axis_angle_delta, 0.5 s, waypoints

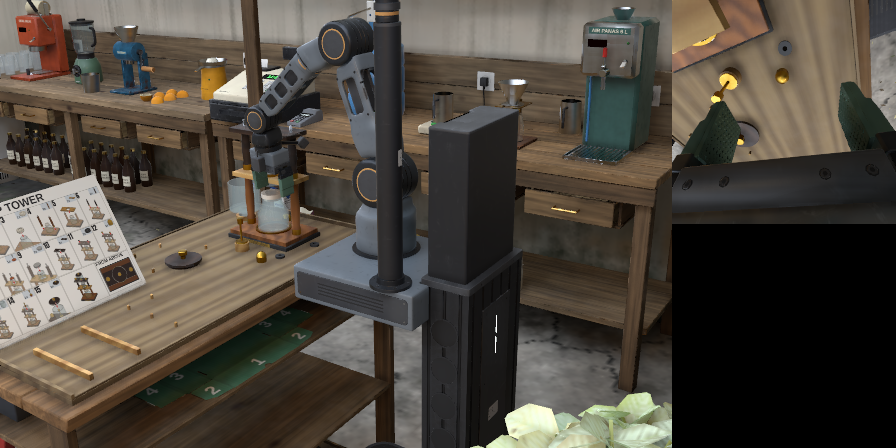R 430 -39 211, -2 -9 -100, -98 19 0, 94. Base. Camera -904 1451 833, 57 -75 -34, -80 -60 -4

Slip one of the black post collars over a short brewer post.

position: 0.0 -0.1 -15.4; rotation: -0.02 -0.06 1.00 4.7
base: 0.0 0.0 0.0
